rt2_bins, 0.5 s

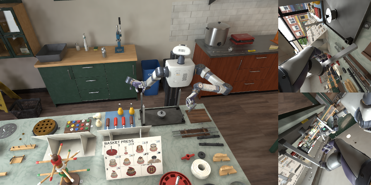R 249 -460 201, 100 2 0, -2 100 -2, 36, tips 15 21 124, 24 72 125, 6 72 125, -10 40 66, -21 39 59. L 542 -15 190, 87 3 -50, 1 100 8, 11, tips 15 -34 124, 24 -59 125, 7 -59 125, -10 -43 56, -21 -39 53. Base. Camera 1623 -580 1274, -78 6 -62, 10 99 -3

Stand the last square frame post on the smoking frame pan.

0 128 128 128 128 128 128 160 128 128 128 128 128 128 128 128 128 128 128 128 128 128 128 124 91 132 117 56 129 255 128 128 128 128 128 128 128 128 128 128 128 128 128 128 128 128 128 128
